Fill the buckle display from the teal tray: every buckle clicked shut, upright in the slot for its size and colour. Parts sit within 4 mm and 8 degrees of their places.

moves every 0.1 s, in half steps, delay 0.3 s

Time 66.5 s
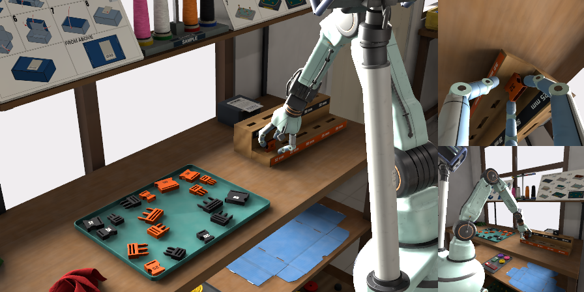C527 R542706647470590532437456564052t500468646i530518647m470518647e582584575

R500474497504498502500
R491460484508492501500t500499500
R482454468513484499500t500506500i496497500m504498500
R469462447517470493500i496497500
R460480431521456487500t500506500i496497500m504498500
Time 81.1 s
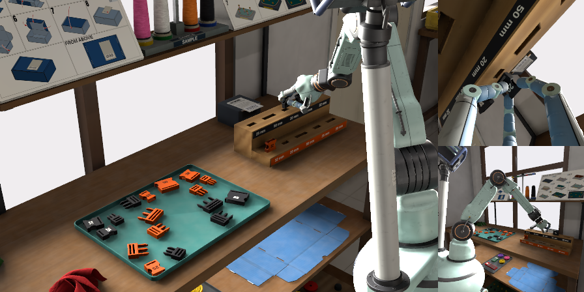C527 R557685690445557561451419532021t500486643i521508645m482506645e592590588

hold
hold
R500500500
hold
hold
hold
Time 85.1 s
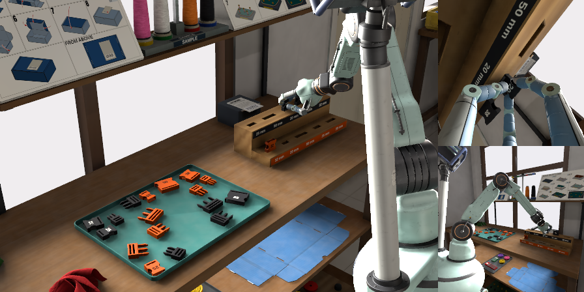C527 R556689691443558558454419536021t500486643i520508645m481506646e593593592

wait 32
R502500499493500495500
R502500499486500491500
R500498500485500489500
R500500500484500488500
R500500500480500483500
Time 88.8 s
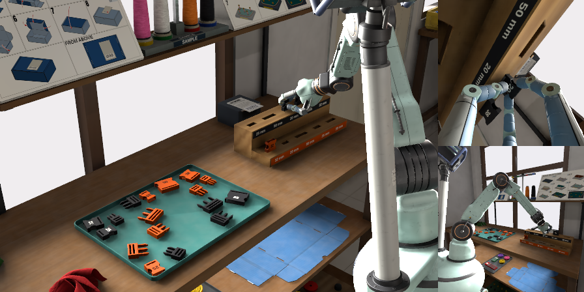C527 R556690691443560557453420538021t500486643i520508645m481506646e593592592

R497500500479500479500
R497500503477500477500
R498500501476500476500
R498502501476500476500
R498502501477500477500
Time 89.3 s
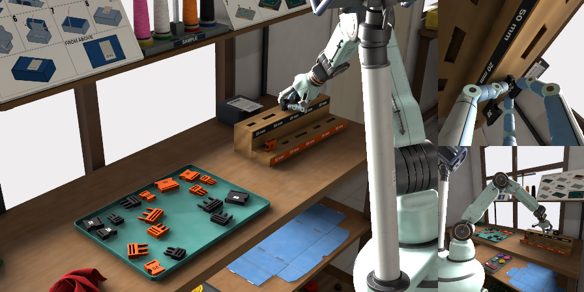C527 R557690691453576545443435550021t500486643i520508645m481506646e591592591

R501502502484500485500
hold
hold
hold
hold
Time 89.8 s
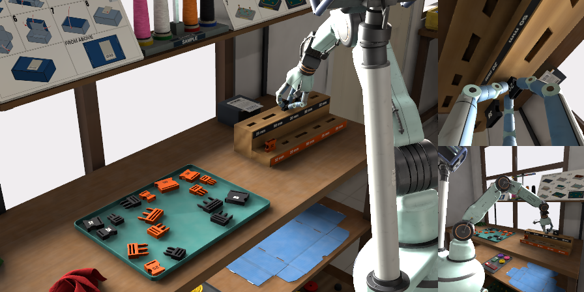C527 R557691691470591529432459560021t500486643i520508645m481506646e588596595

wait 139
Rt500499500i491498497m510498496
Rt500494501i496501498m504501498
Rt500489503i501504500m497505500
Rt500489503i503505501m495507501
Ri503505501m495507501
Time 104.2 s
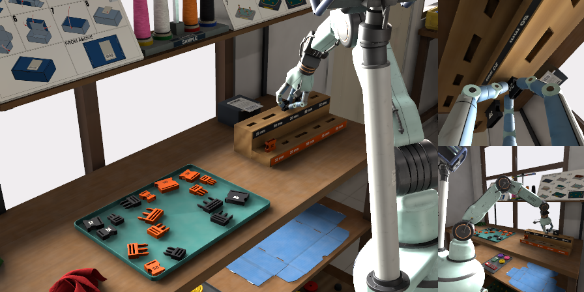C527 R557691691470591528432459560022t500485643i520508646m481506646e588596595

Rm497505501
R500494500i501501500m499502500
R500482500503502500500t500499500
R495468488505502503500
R481458466508500506500
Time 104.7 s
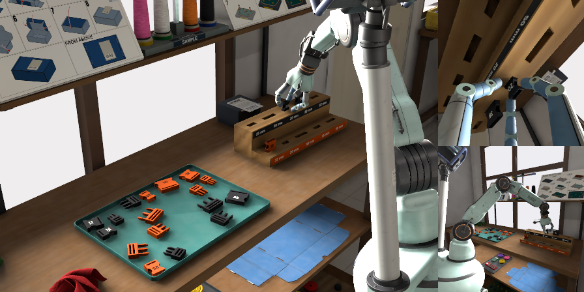C527 R557691691470591528432459561039t500473646i524514646m476514647e588597595

R463462442512500511500t500489500i510505500m491505500
R443484417515504517500t500482500i516509500m485509500
R430502402517510520500m486508500
R424512402519514515500
R424516404519516507500
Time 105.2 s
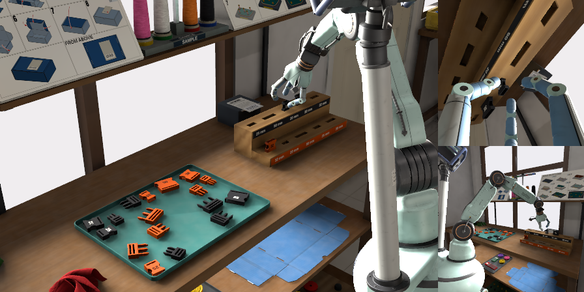C527 R551682682465586536435450558050t500466647i528517646m472516647e588589586

R421520404519518497500
R427518417515516492500
R442518437508512491500
R456516453501508489500
R460516455499506487500
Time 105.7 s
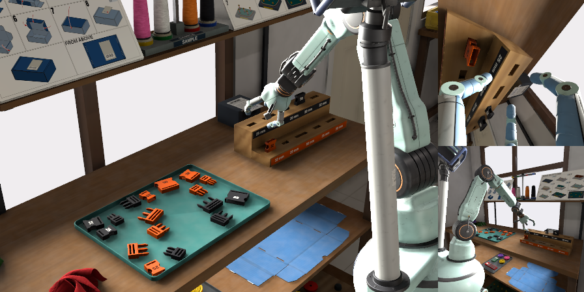C527 R532685658464576554447436556075t500455646i539523646m461523646e585580566

R449516449498508486500
R428522436494514478500
R411528424488518471500
R406530420479520470500
R407530425472522474500
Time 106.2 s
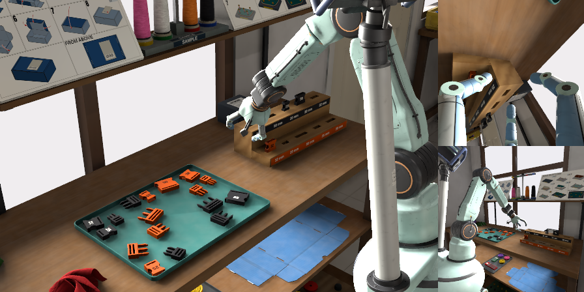C527 R517690641480578560445441559075t500455646i539523646m461523646e578580563

R404532427465520478500
R402534431459516483500
R403536436455512489500
R407538443452508494500
R419540457452508497500
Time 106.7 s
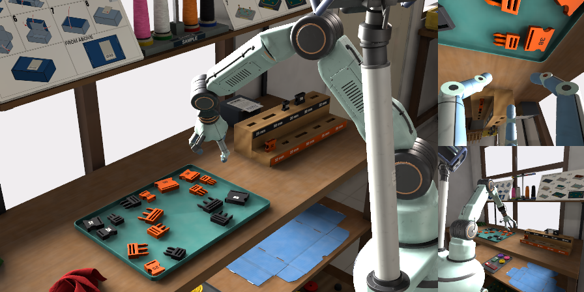C527 R492698620511591540445472579075t500455646i539523646m460523646e555594565

R440536471455506500500
R465528488462504502500
R485518498471504504500
R494510502486504502500
hold
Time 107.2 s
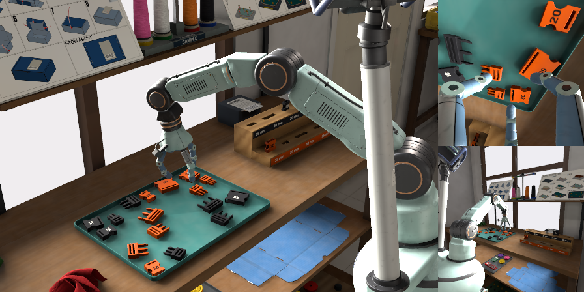C527 R471708605519598498450511586075t500455646i539523646m460523646e536618572

hold
hold
hold
R501500502
R503500503
hold
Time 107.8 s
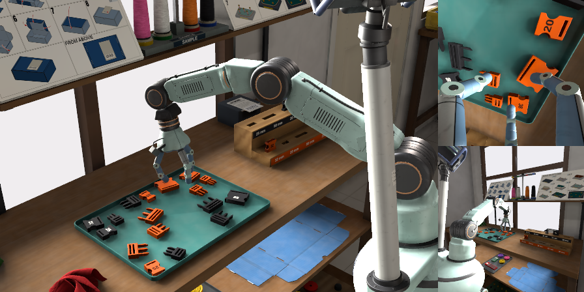C527 R470710605518598488451519585075t500455646i539523646m460523646e534625575

hold
hold
R499506498
R496514498
R496514498502498499500
R499508498
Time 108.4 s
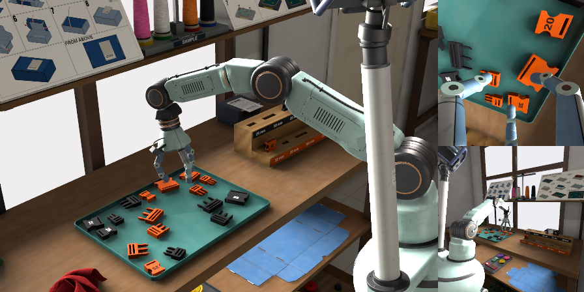C527 R470710605518598488451519585075t500455646i539523646m460523646e534625576

R503506497500500500500
R505506493i501500501
R508504491
R512504484
R520504472i502499501
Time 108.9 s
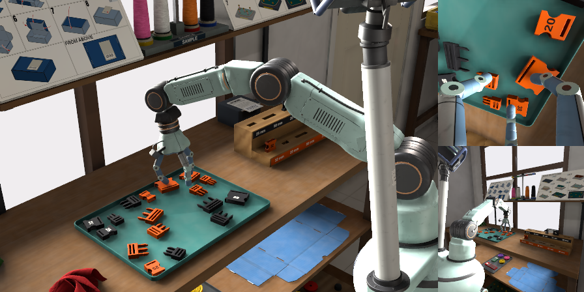C527 R470712604517598489451518585075t500455646i539523646m460523646e534626575

R527506461
R530506455
R531504454
R524504463
R516502475i503499502
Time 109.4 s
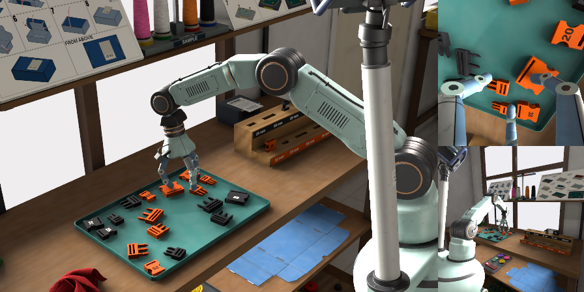C527 R473712599517598489451518585075t500455646i538523646m460523646e536618573

R509492489
R500482497496500498500
R483478502487500498500i500500499
R466484506480500496500i498500499
R457496509476500494500
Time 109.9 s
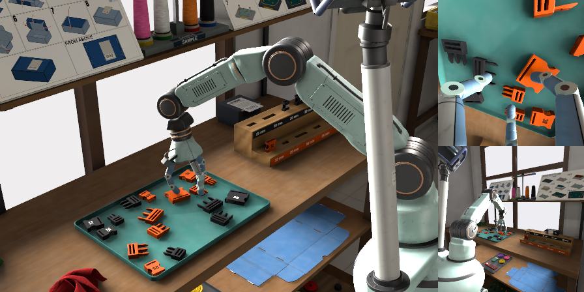C527 R479711591517598489451519585076t500455646i541522648m460523646e540611569

R457506506475500496500
R467512505476500497500
R477514504483500499500
R489510502492500499500
R497504500497500500500
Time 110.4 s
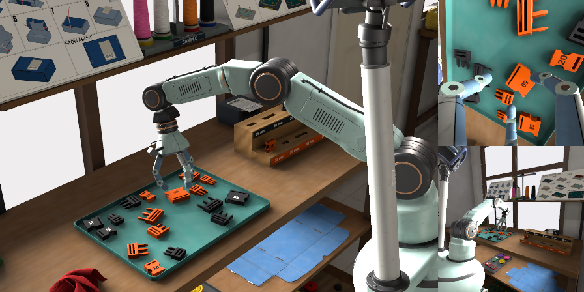C527 R469708592521593470452536580075t500455646i540522647m460523646e533625574

hold
hold
R497506500500502500500
R497512500498502501500
R499516498
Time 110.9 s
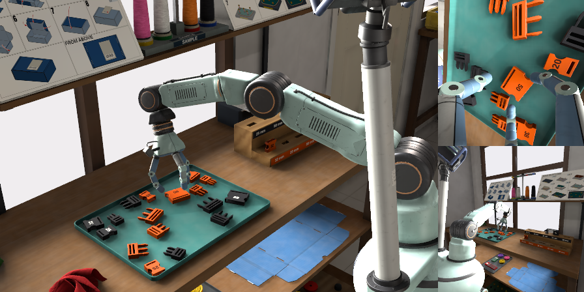C527 R467710592522591465452542577075t500455646i540522647m460523646e530635577

R500516500
R500516500
R498516501t500505500i494497500m505497500
R500512500i491495500m509495500
Rt500505500i495498500m504498500
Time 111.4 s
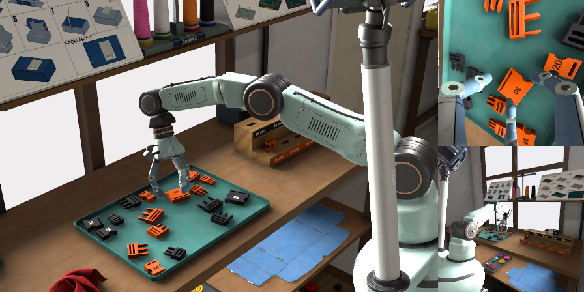C527 R467714592521591464453542577075t500455646i540522647m460523646e530637577

Rt500505500i499501500m500501500
Rt500505500
Rt500502500i495499499m504499500
R500504500t500503499i490496498m509496499
Rt500506498i486494497m513494498
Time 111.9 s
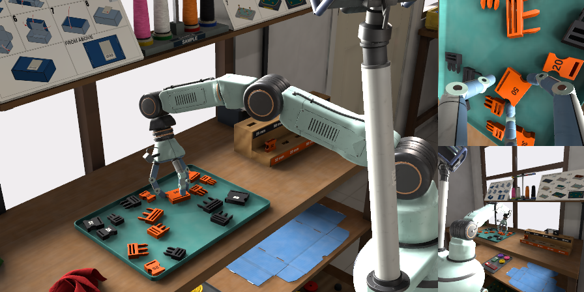C527 R467715592521591464452542578064t500462647i536519647m464519646e530637577

Ri487494497m513495497
hold
hold
hold
R500486500t500497501i491500498m508500499
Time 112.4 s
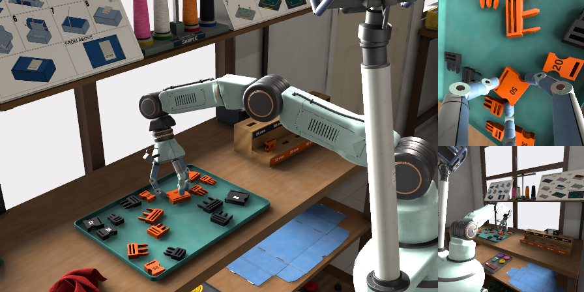C527 R467716592521591464453542578056t500469645i534515646m465516646e530638577

R506470500t500499500i488498497m511498498
R528454505t500501500m512498498
R553444509
R577442518m512497498
R593448524
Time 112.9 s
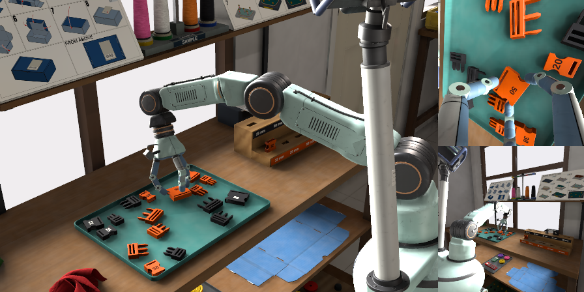C527 R468711592521591464452542577056t500468645i534515646m465516646e530636577

R599456530
R601460536
R598464542
R596468546
R597474550507500505500
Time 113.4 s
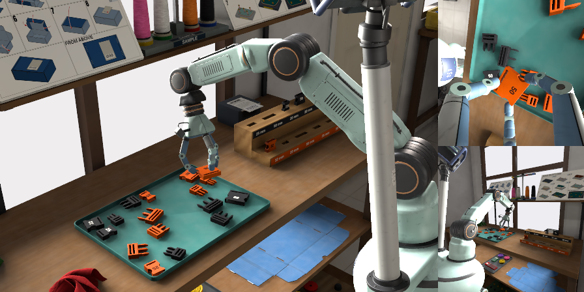C527 R491698598520591464452541578055t500469645i534515646m465515646e545611578

R599478554516498512500
R597480556528494526500
R595484560540492537500
R592488563547492538500
R588492567547492538500
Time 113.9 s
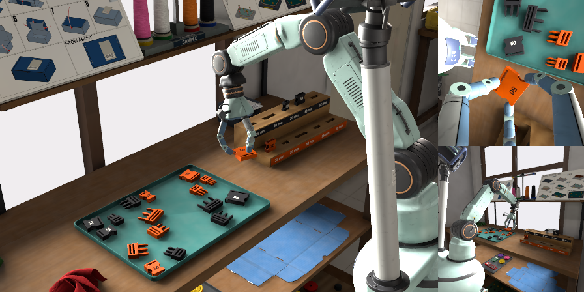C527 R517691613513595472449531580055t500469645i534515646m465515646e563595577

R585498572546492537500
R580502576542494532500
R577508581538496528500
R574512584533498522500
R570518588529498517500
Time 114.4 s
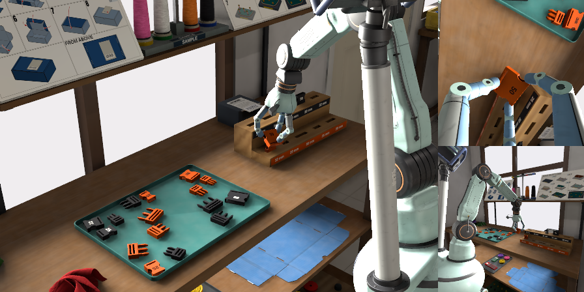C527 R541688632478597512441477578055t500470645i534515646m465515646e586578563

R563522593525498516500
R556528594525498516500
R551532594526496517500
R541534586529496517500
R531536574533498519500
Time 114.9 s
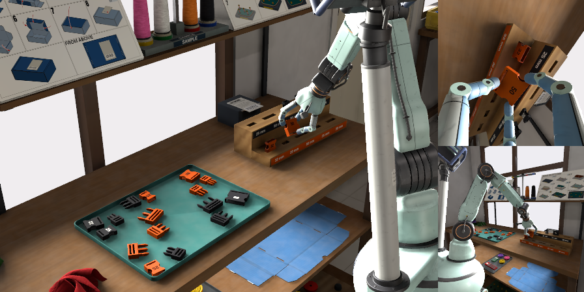C527 R558692654462586534447449568055t500470645i534515646m465515646e591579569

R518530551531498518500
R509522529527498516500
R502510514518500511500
hold
hold
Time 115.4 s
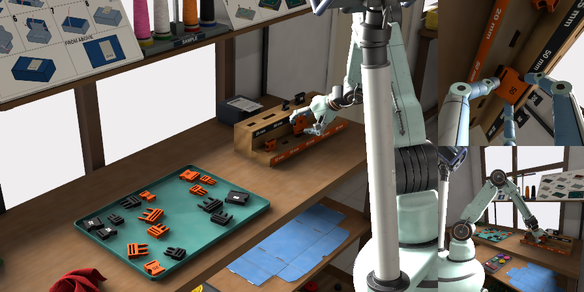C527 R568701675447566553456425549055t500470645i534515646m465515646e595589589

hold
hold
hold
R499500498
hold
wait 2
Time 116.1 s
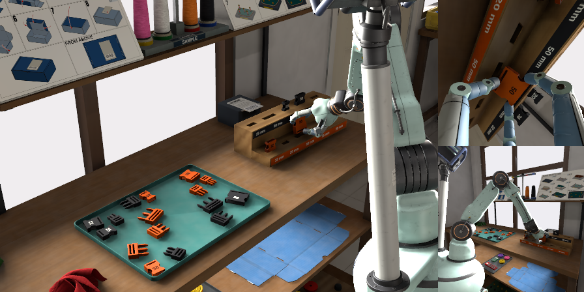C527 R568702677445561557458421545055t500470645i534515646m465515646e596592592

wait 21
R498502501497500497500
R497506503491502489500
R497508503488504484500
R498508504490506485500
R498510504
R501512502
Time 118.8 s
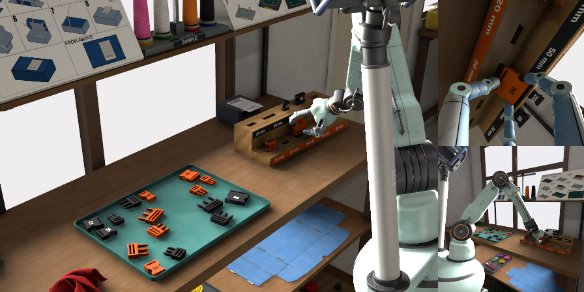C527 R568702677447565555456424548055t500470645i534515646m465515646e595591591

R502510499499500498500
R503504495495500497500
R505500493492500494500
R508500491492500491500
R508502491492500491500m512497497
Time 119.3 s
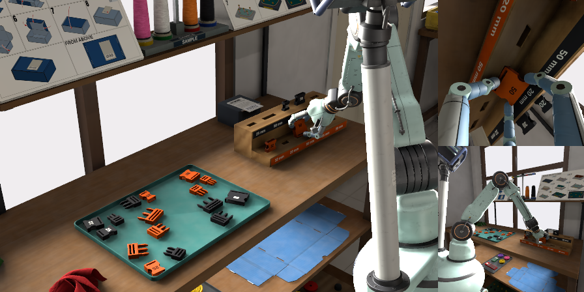C527 R568705677454571553452430552055t500470645i534515646m465515646e594592591

R506502492491500492500i488498498
R505502493488500489500
R505506493484500485500
R505504496487500488500
Ri488498497
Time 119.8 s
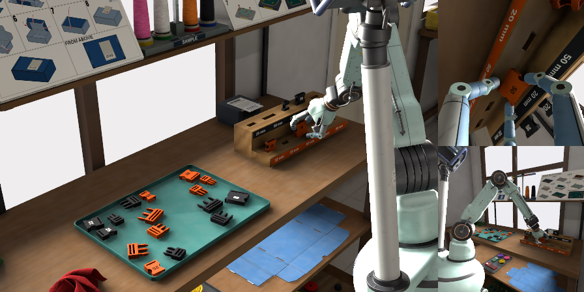C527 R570706675458577548448436557055t500470645i534515646m465516646e594590589

hold
hold
hold
hold
hold
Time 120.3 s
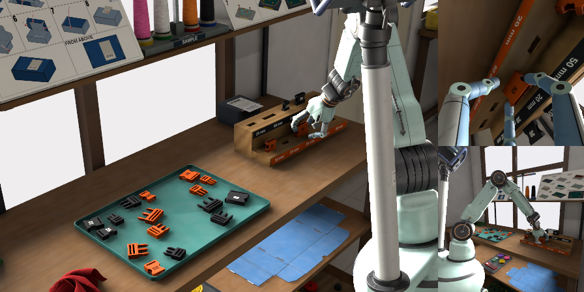C527 R571706674465584541443446562055t500470645i534515646m465516646e593590589

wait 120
Rt500499500i489497498
Rt500495501i494500499m507500499
Rt500489502i501505501m500504500
Rt500486502i505507501m496506500
Rt500485502i505507500m497506500
Rt500493500i504505500m497504500
Ri502502500m499502500
hold
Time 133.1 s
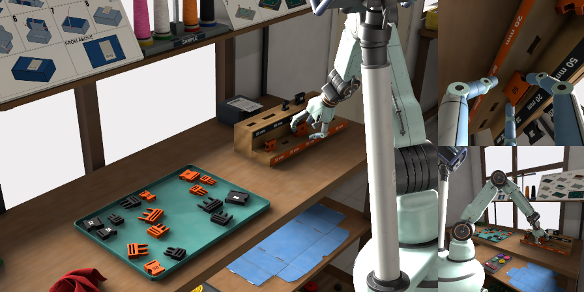C527 R571706674465584541443446562065t500461646i536519647m463520647e593590589

R500496500t500501500i500499500m500499500
R500484500502500499500
R495470494503498500500
R479456476503492503500
R459454456500484503500t500505500i493496500m507496500
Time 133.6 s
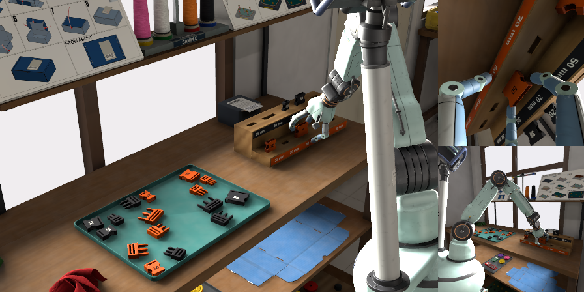C527 R571706674465584541443446562075t500454646i539523647m461523646e593590589

R436468434489472502500i491495500m509495500
R422484417480462502500t500505500i495498500m504498500
R416496411477458499500t500505500i496498500m504498500
R415500410478456496500t500505500
R414500411478456493500t500503500i495497499m505497499
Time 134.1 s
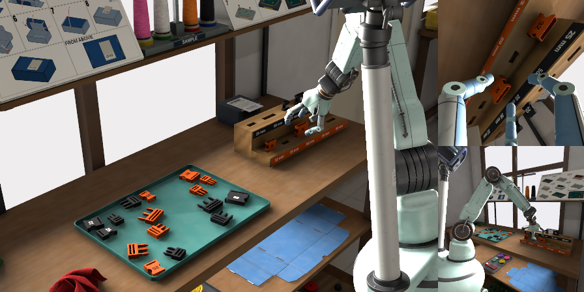C527 R562696665459584535436446555065t500459646i535520647m466520647e592584579

R414502411478454490500i499499500m501500500
R414506411478454487500
R411506411480452486500
R411506411484452485500
R412506409485452483500
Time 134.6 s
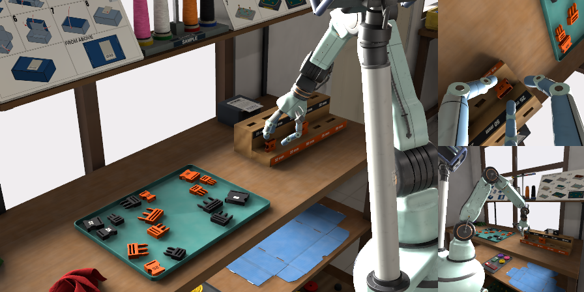C527 R539696639457590500415459535053t500464646i529517646m471517646e586583575

R414506411490452482500
R412508412494452481500
R411510411497454479500
R410510406500454479500
R412510407504454480500
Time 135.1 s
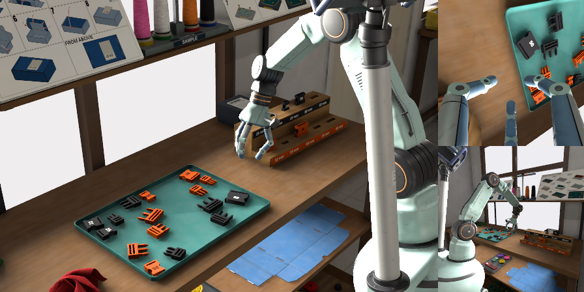C527 R516698613479594473403477497054t500464646i530517647m470518647e573588575

R414512408510456481500
R412514409513458481500
R412514407517460483500
R414514405522462483500
R414516405528466486500
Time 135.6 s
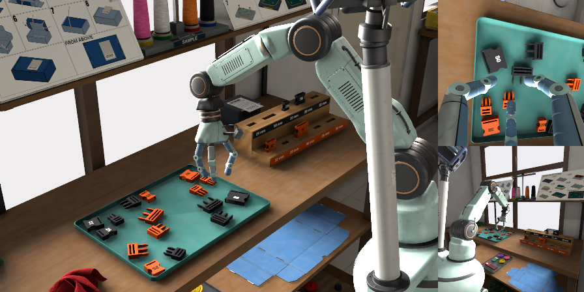C527 R493701587511596473411498455054t500464646i530517647m470518647e553597569

R414520405532470488500
R419522408536474490500
R429522419540480494500
R441524432541484496500
R463522458534490497500
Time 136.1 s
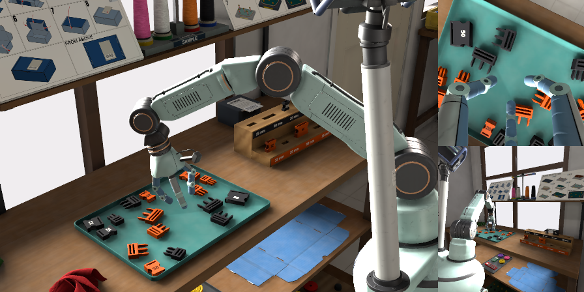C527 R470705562531595503433524430054t500464646i530517647m470518647e531614552

R480518477526496499500
R493508492513500499500
R500502497504500499500
R501500502
hold
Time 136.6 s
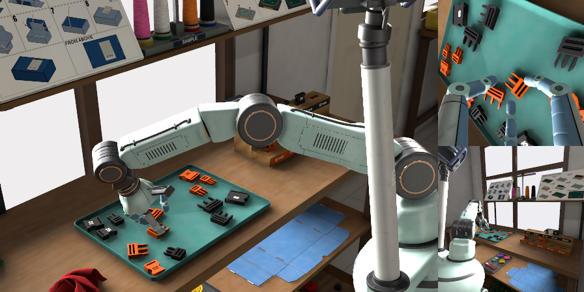C527 R457710548533587536443549434054t500464646i530517647m470518647e520634533

hold
R501512502498500501500
R501524502
R500526500
R500520500t500506500i495497500m505497500
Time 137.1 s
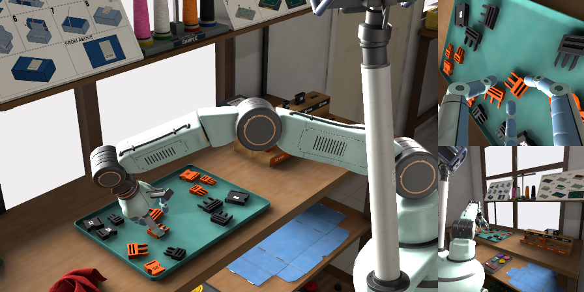C527 R457711547533586539443551436054t500464646i530517647m470518647e519635533

R500512500t500510500m508495500
Rt500505500i495498500m504498500
R500504500t500505500i499501500m500501500
Rt500501499i495499499m504499499
Rt500505498i491497497m508497497
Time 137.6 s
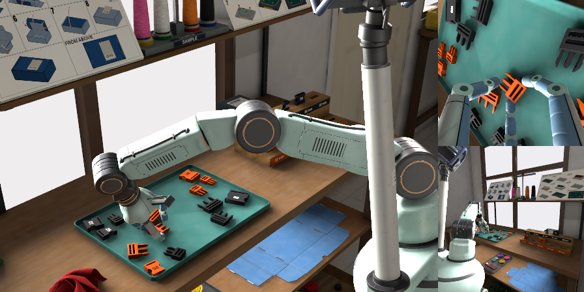C527 R457715547533586539443551436043t500472647i527514647m474514647e519636533

Rt500506497i488495496m512494496
Rm512495496
Rt500503499
hold
hold
hold
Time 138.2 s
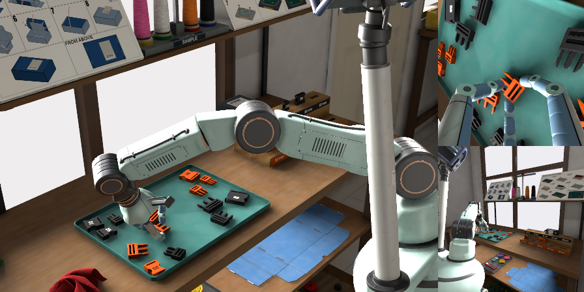C527 R457716547533586539443551436035t500479644i526511646m474511646e519637533

R500486500498500501500
R503472503
R521458521500502506500
R541452547499506508500
R558456569498510515500
R567466579497514521500
